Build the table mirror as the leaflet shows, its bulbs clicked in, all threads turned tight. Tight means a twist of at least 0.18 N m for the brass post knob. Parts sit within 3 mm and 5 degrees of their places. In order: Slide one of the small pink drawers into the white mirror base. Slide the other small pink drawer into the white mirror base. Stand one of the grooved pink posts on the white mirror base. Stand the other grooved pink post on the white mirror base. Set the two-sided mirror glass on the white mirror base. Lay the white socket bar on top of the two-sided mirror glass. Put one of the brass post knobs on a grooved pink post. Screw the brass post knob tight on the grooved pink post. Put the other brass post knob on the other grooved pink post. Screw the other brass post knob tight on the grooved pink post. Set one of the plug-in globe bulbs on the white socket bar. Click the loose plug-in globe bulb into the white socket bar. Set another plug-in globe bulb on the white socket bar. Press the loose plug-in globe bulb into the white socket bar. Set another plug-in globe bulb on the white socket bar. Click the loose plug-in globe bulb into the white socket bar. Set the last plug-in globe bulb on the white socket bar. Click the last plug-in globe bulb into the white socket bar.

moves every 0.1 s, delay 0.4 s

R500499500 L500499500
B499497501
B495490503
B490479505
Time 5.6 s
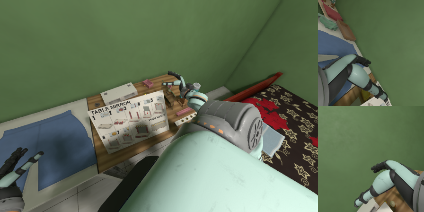C552 R512589364407504537537497593080t513490603i518589604m503590605e583608268 L403588271519499598594471481081t513510603i518411604m503411605e435622165 E449550

B486469508
B482460510
B479453512
B477447514
B475444515
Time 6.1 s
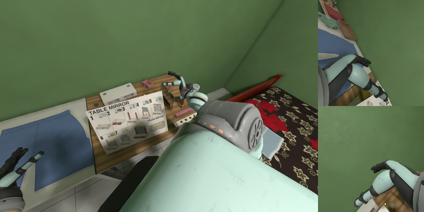C552 R513588364407504537537497593080t513490603i518589604m503590605e586608269 L404589272519498598594470481081t513510603i518411604m503411605e438623166 E449550

B474442515
B474441515
B475443514
B476447513
B478453512
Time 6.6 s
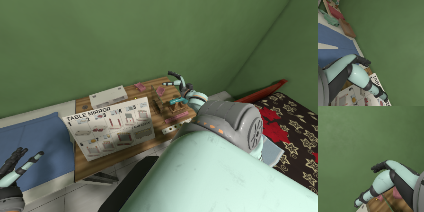C552 R512589364407504537537497593080t513490603i518589604m503590605e583608268 L403588271519499598594471481081t513510603i518411604m503411605e435622165 E449550

B482460511
R495497497 L495500497 B486469508
B490479506
B495489503
hold
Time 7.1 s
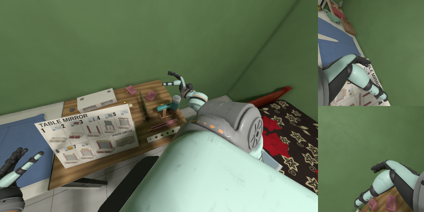C553 R511589363407504537536498593080t513490603i518589604m503590605e581608267 L402588271519499598594471481081t513510603i518411604m503411605e433622164 E449550

hold
hold
hold
hold
hold
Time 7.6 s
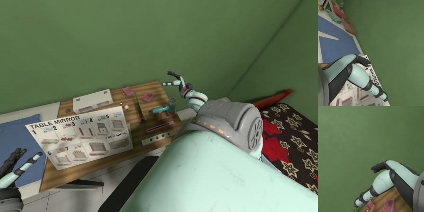C552 R511588363407504537536497593080t513490603i518589604m503590605e583608268 L402588271519499598594471481081t513510603i518411604m503411605e435622164 E449550

hold
hold
hold
R506502505497502498500
R514506512494505497500
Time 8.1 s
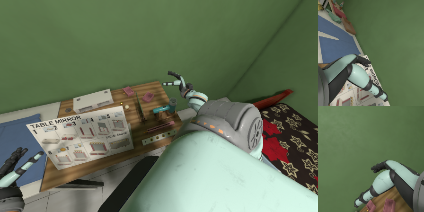C552 R512589364407504537537497593080t513490603i518589604m503590605e583608268 L403588271519499598594471481081t513510603i518411604m503411605e435622165 E449550

R521510516491508496500
R525513518488510494500
R526514517487510493500
R526513514487510493500
R526513510487511494500
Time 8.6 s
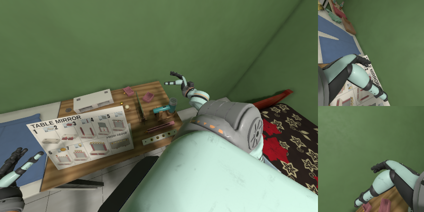C552 R518592368410511542543504590080t513490603i518589604m503590605e584607269 L403588271519499598594471481081t513510603i518411604m503411605e435622165 E449550

R525514507487511494500e507493506
R524514503487510493500e508492505
R525513500487510493500e507493503
R524513498487511493500e506494503
R524514498487511493500e506493505
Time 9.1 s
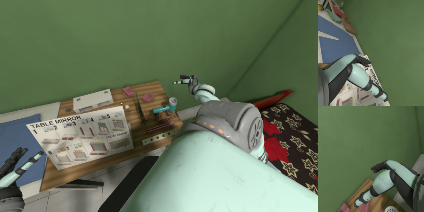C552 R533601376422533553561519577080t513490603i518589604m503590605e588604273 L403588271519499598594471481081t513510603i518411604m503411605e435622165 E449550

R524514498487510493500
R523513498487510493500
R520512497489509494500
R517510497491507495500
R512506498493505496500
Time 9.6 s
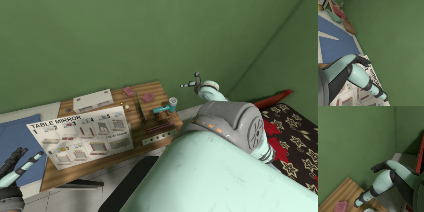C552 R547610375438555556577528558080t513490603i518589604m503590605e592600275 L403588271519499598594471481081t513510603i518411604m503411605e435622165 E449550

R506503499496504498500
R502500500498502499500
hold
hold
hold
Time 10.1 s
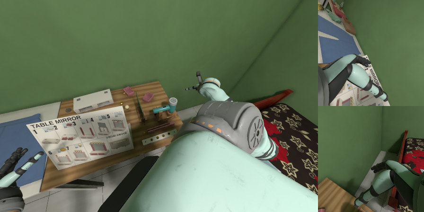C552 R556616374449568553585529544080t513490603i518589604m503590605e593598277 L403588271519499598594471481081t513510603i518411604m503411605e435622165 E449550

hold
hold
R499498499
hold
R499498499
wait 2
B500500501
B500500508
B499499521
B498498536
B498498550
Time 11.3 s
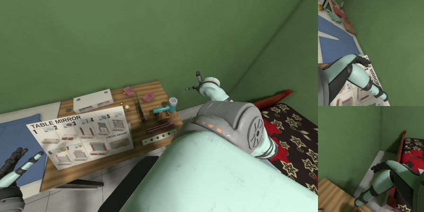C552 R556616374450569553586529542080t513490603i518589604m503590605e593598278 L403588271519499598594471481081t513510603i518411604m503411605e435622165 E449550

B498498560
B497497566
B497497569
B498497569
B498497564
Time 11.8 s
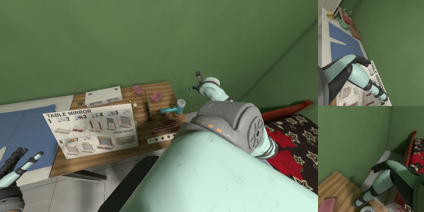C552 R556616374450569553586529543080t513490603i518589604m503590605e593598278 L403588271519499598594471481081t513510603i518411604m503411605e435622165 E449550

B497497556
B498498546
B499499533
B499499518
B500499508
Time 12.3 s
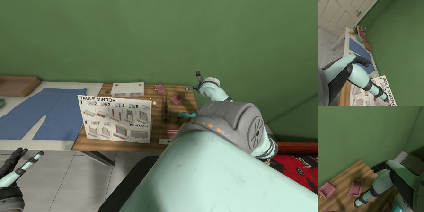C552 R556616374450569553586529542080t513490603i518589604m503590605e594598276 L403588271519499598594471481081t513510603i518411604m503411605e433622166 E449550

B501497513
B501494528
B501490543
B501487555
B501485563
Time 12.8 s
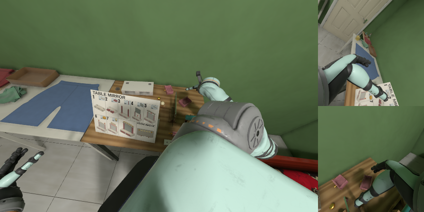C552 R556616374450569553586529543080t513490603i518589604m503590605e594598279 L403588271519499598594471481081t513510603i518411604m503411605e435622165 E449550

B502485568
B502484570
B502485568
B502486561
B502488552
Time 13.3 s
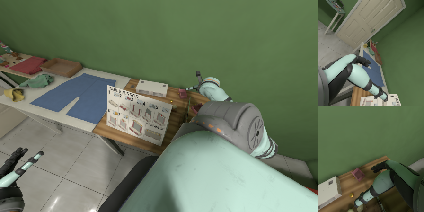C552 R556616374450569553586530542080t513490603i518589604m503590605e593598278 L403588271519499598594471481081t513510603i518411604m503411605e434622165 E449550

B501491541
B500494527
R499497498 B500497512
hold
hold
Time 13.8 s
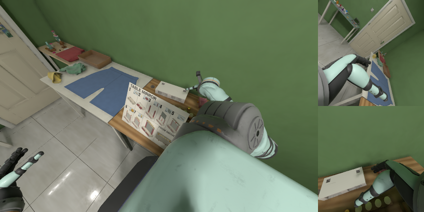C553 R556616373450569553586530542080t513490603i518589604m503590605e593598278 L403588271519499598594471481081t513510603i518411604m503411605e435622164 E449550

hold
hold
R505500502497502498500t500502501i500498501m500498500
R512502504494505497500t500507501i500493501m500492500
R518505505491508496500t500511501i500489501m500488500
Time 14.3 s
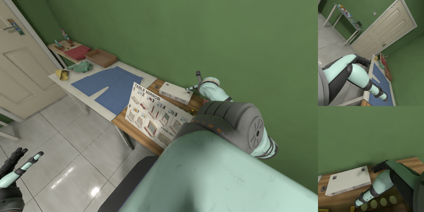C552 R556616374450569553586529542080t513490603i518589604m503590605e594598278 L403588271519499598594471481081t513510603i518411604m503411605e435622165 E449550

R522507506488509494500t500512500i500488500m500488500
R523509507487510493500t500512500i500489500m500488500
R523512508487510493500t500512500i500489500m500488500
R523515508487510493500t500514500i500488500m500488500
R524518508487510493500t500513500i500489500m500488500
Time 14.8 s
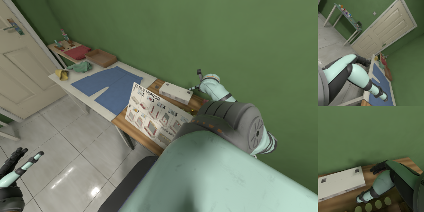C552 R564619376460578547591529529065t513500605i518578606m503578605e595595285 L403588271519499598594471481081t513510603i518411604m503411605e435622165 E449550

R524521507487510493500t500511500i500489500m500489500
R524524507488510493500t500504499i500496499m500498499
R524529508488510493500t502519495i500486497m500493498
R523532508487510493500t500502500i500498500m500498500
R523535507487510493500t501511497i500492498m500495499
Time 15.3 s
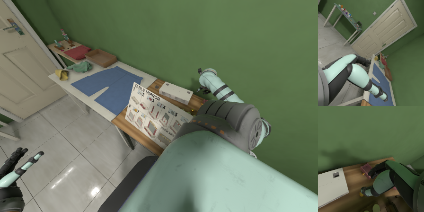C552 R578629379478592531598522504029t513518605i518561606m503560605e593592296 L403588271519499598594471481081t513510603i518411604m503411605e435622164 E449550

R523536507488510493500t499493502i500504501m500500501
R521533507490509494500
R518528506491507495500t499493502
R512518504494505496500
R506510501497503497500
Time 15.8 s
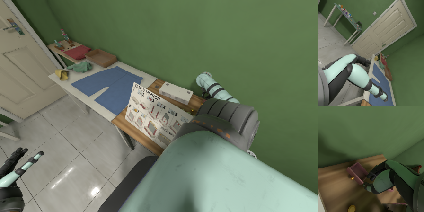C553 R592649383494599510598508482012t514529603i518552604m504555604e585594310 L403588271519499598594471481081t513510603i518411604m503411605e435622164 E449550

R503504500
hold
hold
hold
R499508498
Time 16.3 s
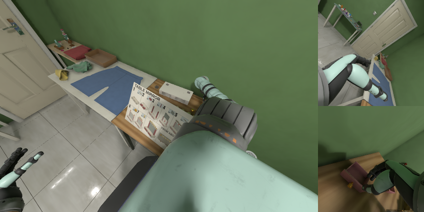C553 R599659385500600499596500473021t512522604i518556605m503556605e577595319 L403588271519499598594471481081t513510603i518411604m503411605e435622164 E449550

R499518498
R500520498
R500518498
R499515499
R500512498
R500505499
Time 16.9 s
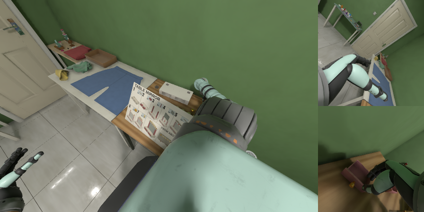C553 R599664385500600499596500473021t512522605i518556605m503556605e574597320 L403588271519499598594471481081t513510603i518411604m503411605e435622164 E449550

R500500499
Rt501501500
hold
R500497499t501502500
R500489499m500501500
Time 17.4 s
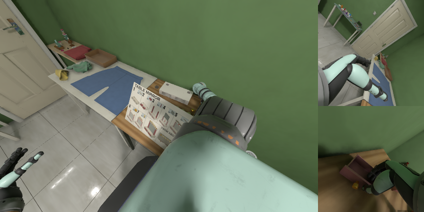C553 R599671384500600499596500473022t512521605i518556605m504556605e571598322 L403588271519499598594471481081t513510603i518411604m503411605e435622164 E449550

R500479499
R500472500500499501500
R499470500500498501500e516491494
R496480500500494500500
R494492501500491500500t500499500m500499500
R495496501500493500500
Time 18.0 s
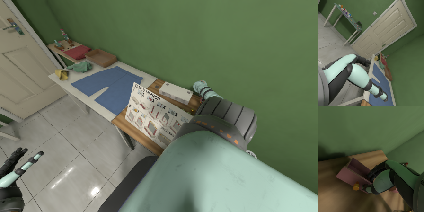C553 R599664384500600500596500474021t513522605i518556605m504557605e575597319 L403588271519499598594471481081t513510603i518411604m503411605e435622164 E449550

R496497501500495500500
hold
hold
hold
R500498499500496500500
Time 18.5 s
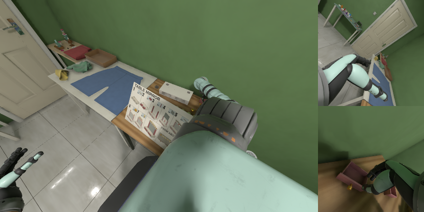C553 R597658385500600500599500485021t513522605i518556605m504556605e580595317 L403588271519499598594471481081t513510603i518411604m503411605e435622164 E449550

R500499499500493500500
R501499498500491500500
R500498498500491500500
R500498499500493500500
R500498499500495500500
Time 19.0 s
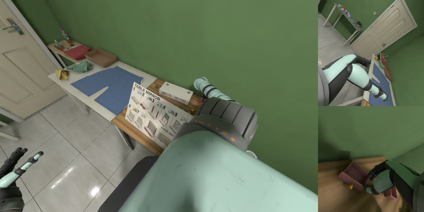C553 R597659385500600499600500491022t513522605i518556605m504556605e581594316 L403588271519499598594471481081t513510603i518411604m503411605e435622164 E449550

R500498499500497500500
hold
hold
R499509499
R499519500
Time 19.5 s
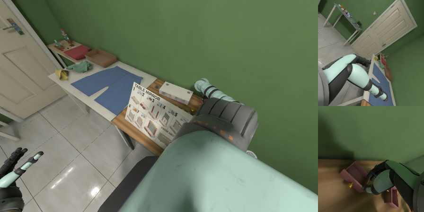C553 R597659385500600499600500503022t513522605i518556605m504556605e584593313 L403588271519499598594471481081t513510603i518411604m503411605e435622164 E449550

R499521500
R499518499
R500515499
R500511499
R500505499
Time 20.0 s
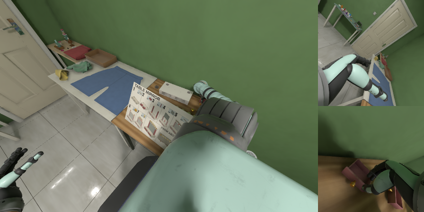C553 R597666385500600499600500503022t513522605i518556605m504556605e581596315 L403588271519499598594471481081t513510603i518411604m503411605e435622164 E449550

hold
hold
R499498499t500504500i500498500m500497500
Rt500506500i500496500m500495500
Rm500495500
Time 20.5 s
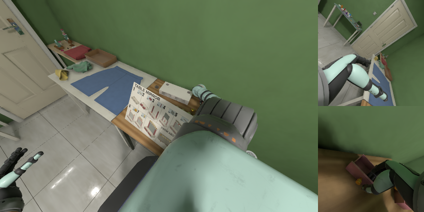C553 R597671385500600499600500503022t513522605i518556605m504556605e578598316 L403588271519499598594471481081t513510603i518411604m503411605e435622164 E449550

Rt500505500i500496500m500495500
Rt500505500i500496500m500495500
Rt500505500i500496500m500495500
Rt500505500i500496500m500495500
Rt500500499i500495500m500500499
Rt500502499i500498500m500498499
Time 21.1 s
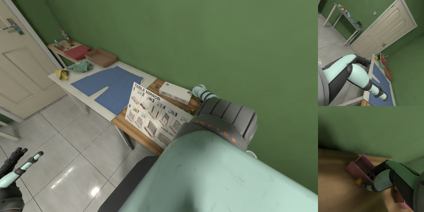C553 R597671385500600499600500503008t513529605i518551605m504550605e578598316 L403588271519499598594471481081t513510603i518411604m503411605e435622164 E449550

Rt501519493i499490496m500493497
Rt504535481i499481489m501488494
Rt507543470i498474483m501484491
Rt507541471i499474484
Rt506540472
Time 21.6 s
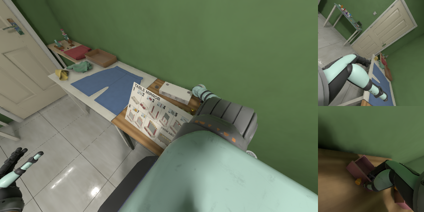C553 R597671385500600499600500503004t513530605i518547605m503547605e578598316 L403588271519499598594471481081t513510603i518411604m503411605e435622164 E449550

hold
hold
R500488499
R499478499
R495473497500499500500
R490471495500497500500e514491492
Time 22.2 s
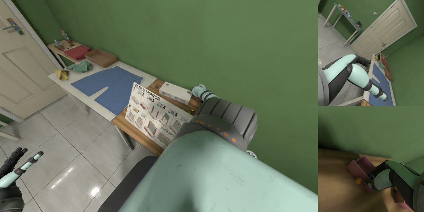C553 R597671385500600499600500503001t514533604i517547605m503546605e578598316 L403588271519499598594471481081t513510603i518411604m503411605e435622164 E449550

R480476492500495500500e512493490
R470482488500492500500
R465485487500491500500
R463486487500491500500
R463487487500491500500
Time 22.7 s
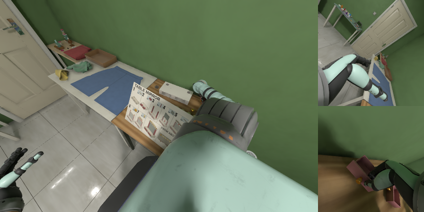C553 R591659384500600500600500508001t514533604i517547605m503546605e584594312 L403588271519499598594471481081t513510603i518411604m503411605e435622164 E449550

R463487486500491500500
R462487487500490500500e499503498
R461487488499489501500
R459488491499488501500
R457490495500486500500
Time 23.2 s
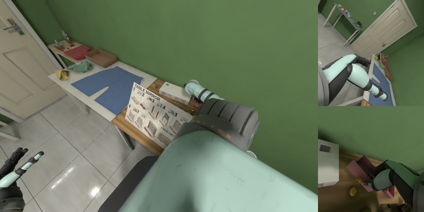C552 R572652377501600500597499525001t514533604i517547605m503546605e586597307 L403589271519499598594471481081t513510603i518411604m503411605e435622164 E449550

R457493500500484500500
R457496505500483500500
R459500511500482500500
R463503516500482501500e487495521
R468506521501482501500t505539473m501484490e488492522
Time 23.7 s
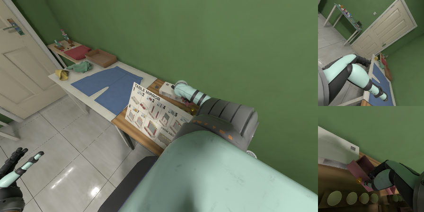C552 R549647374501600500587499549001t514533604i517547605m503546605e581599310 L403588271519499598594471481081t513510603i518411604m503411605e435622165 E449550

R470509525501482501500e486493521
R472509527501482500500e484494520
R473510527501482500500e484494519
R475514524501483500500
R479517520502485500500
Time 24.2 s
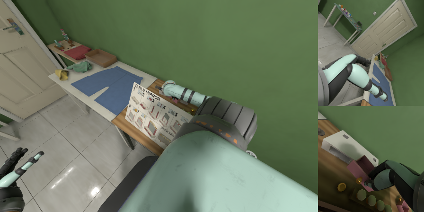C553 R530650384501600501566499575001t513533604i517547605m504546605e573598321 L403588271519499598594471481081t513510603i518411604m503411605e435622164 E449550

R487519512503489500500
R495522504504493499500
R499523499504496499500
R500521497503498499500
R501515498503498499500
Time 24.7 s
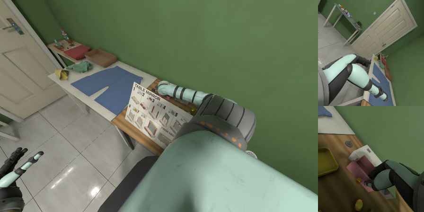C553 R518659396502600503542496591001t513533604i517547605m504546605e564597328 L403588271519499598594471481081t513510603i518411604m503411605e435622164 E449550

R500509498
R500503499
hold
hold
hold
